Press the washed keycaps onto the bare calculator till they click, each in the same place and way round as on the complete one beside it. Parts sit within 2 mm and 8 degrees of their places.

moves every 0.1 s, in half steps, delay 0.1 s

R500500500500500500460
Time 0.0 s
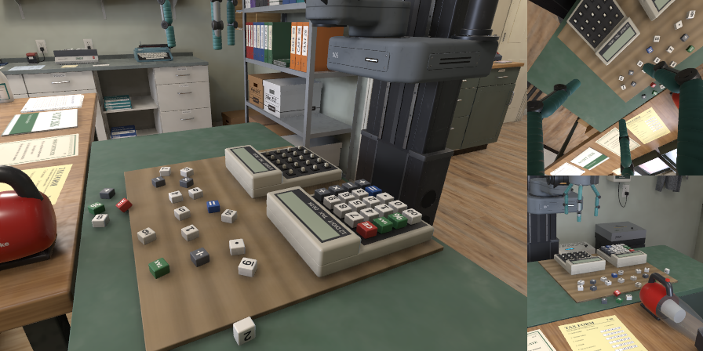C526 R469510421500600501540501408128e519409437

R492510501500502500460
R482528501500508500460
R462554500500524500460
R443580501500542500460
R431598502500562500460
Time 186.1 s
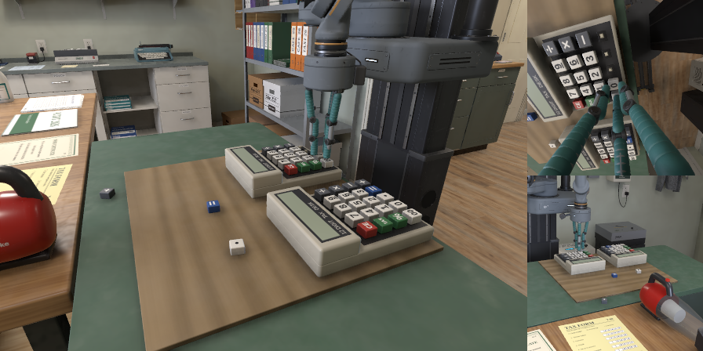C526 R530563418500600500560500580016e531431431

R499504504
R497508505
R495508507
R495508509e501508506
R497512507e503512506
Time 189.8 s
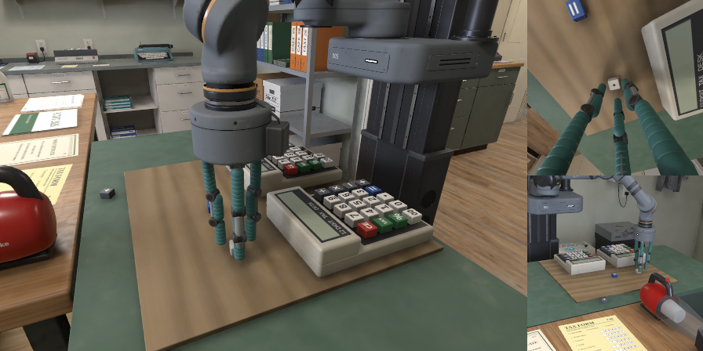C526 R486572347500600500575500566037e503462391

R500504500500500500486
hold
hold
hold
hold
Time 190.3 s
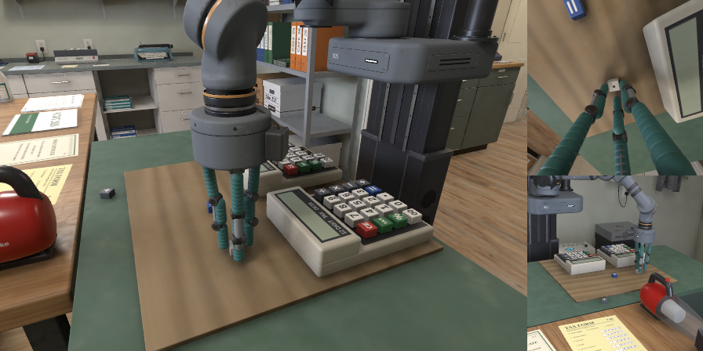C526 R486573347500600500575500566027e503463390

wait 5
R500498500
R502482502
R506460509
R516436532500498500500
R528424556500496500500
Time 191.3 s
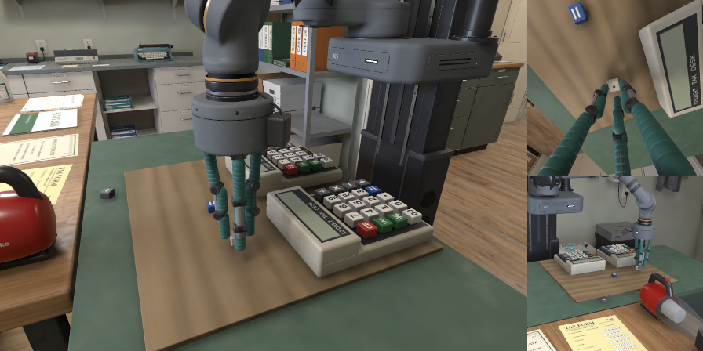C526 R487567348500600500575500566027e504460392

R542434582502494500500
R554454600502492498500
R557474608502492498500
R557486610504492497500
R557496610504492499500
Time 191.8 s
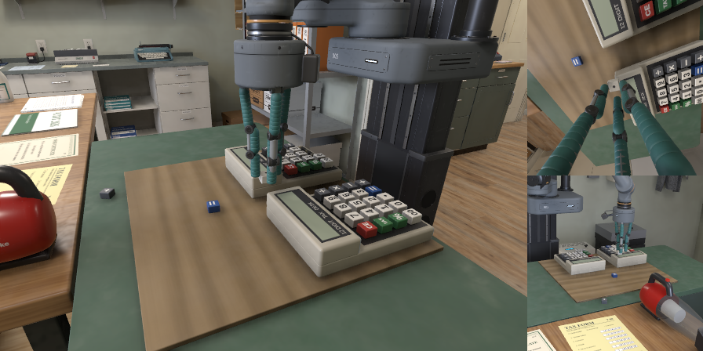C526 R500553373499600499571502571027e511439412

R559502610504490499500
R560504612502490498500e536474571
R558504612502492498500
R558506612502492498500
R557508608502492498500
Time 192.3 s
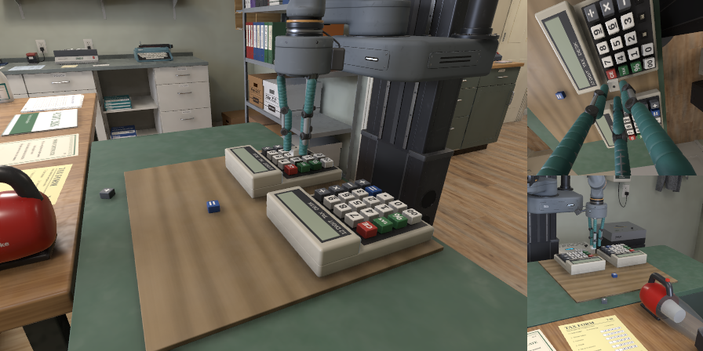C526 R516554403499600499564501577027e521430431

R551512595504494499500
R542516578504494499500
R527516552502494498500
R513516528
R504510511
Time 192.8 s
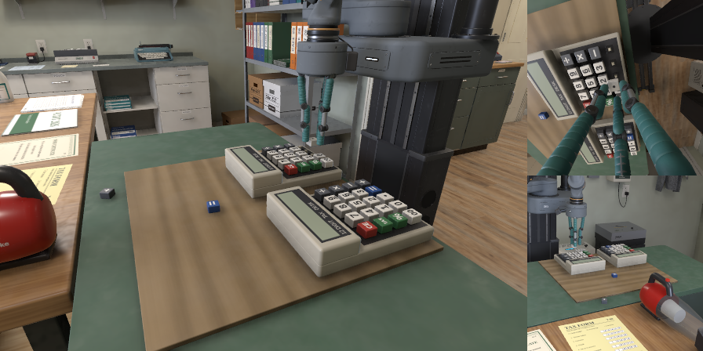C526 R527557424500600500560500580027e529426440

hold
hold
R500500500
hold
hold
hold
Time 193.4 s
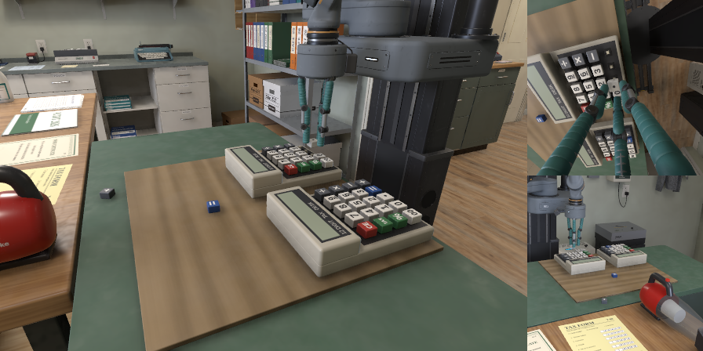C526 R527558424500600500560500580027e529427439

R502512502500496500500
R502522502500492500500
R500526502e500520488
R498522500500498500500e501520496
R500512500e505514505
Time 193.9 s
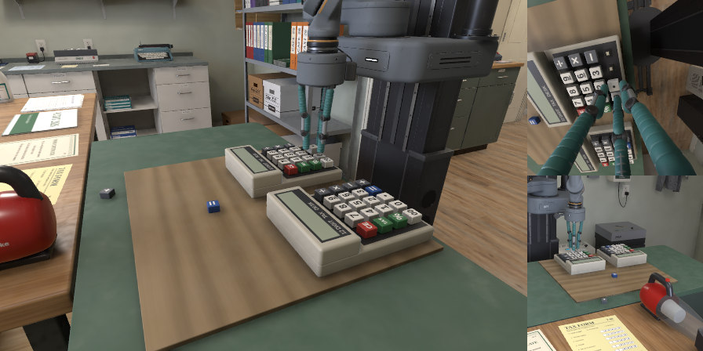C526 R527563425500600500557500582027e529430437

R500504500500500500510
R500500500500500500505
hold
hold
hold
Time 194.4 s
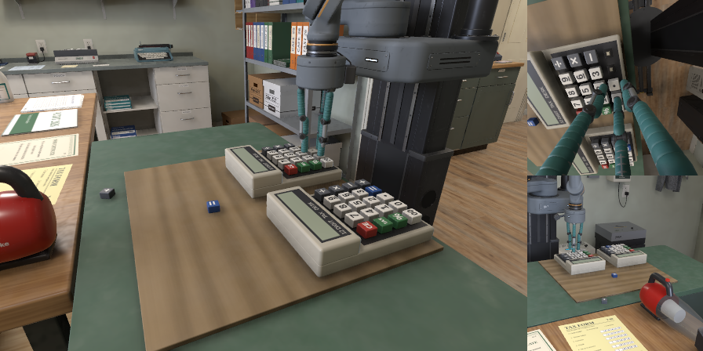C526 R527564425500600500556500583032e529432437

R500498500
R500498500
R500498500
R500498500500500500468
R498498502
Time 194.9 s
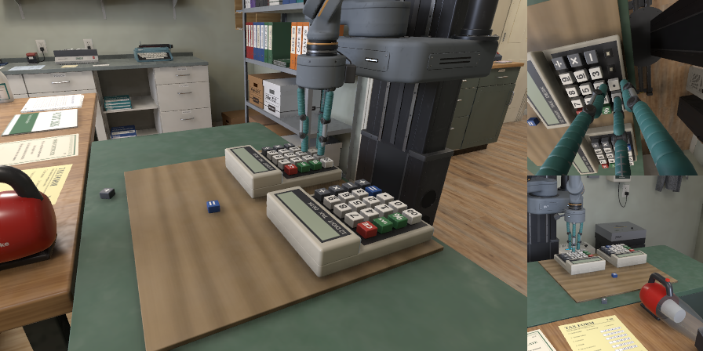C526 R527563425500600500556500583032e529432438

hold
R498500502
R498502502
R498504502
R498508502
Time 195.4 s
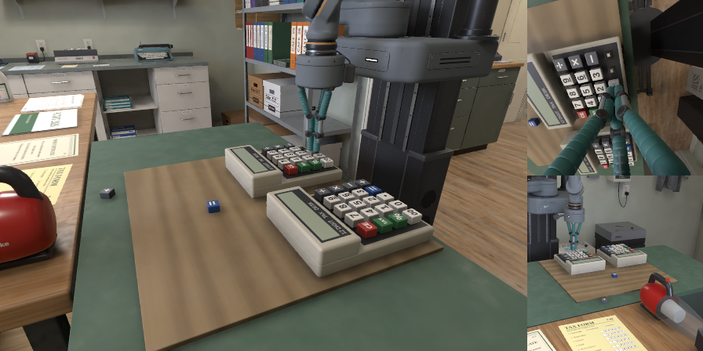C526 R527563425500600500556500583002e529432438

R497508507
R495508509
R497512507
R499518504e504514497
R499520504
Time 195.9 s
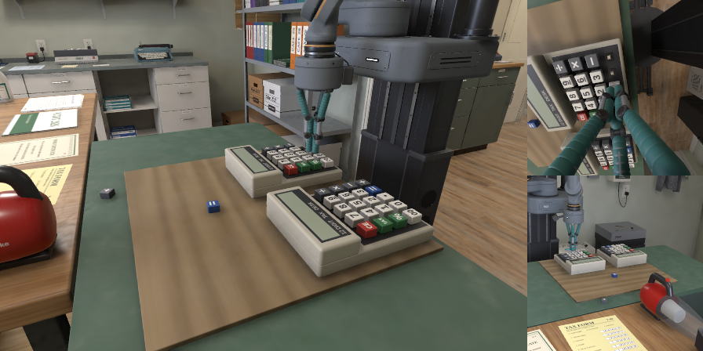C526 R526564426500600500556500583002e528433438

hold
hold
R497500505
R492482501502500500531
R474466478500502500500
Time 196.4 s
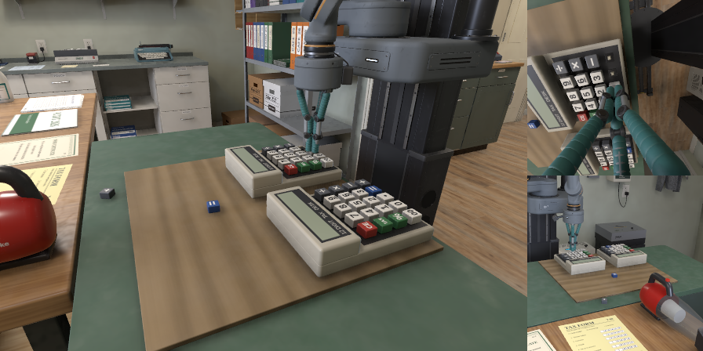C526 R526564426500600500556500583002e529433439

R451462451500504500500
R427472429500506500500
R413484417500506500500
R408492414500508502500
R408496412500508502500
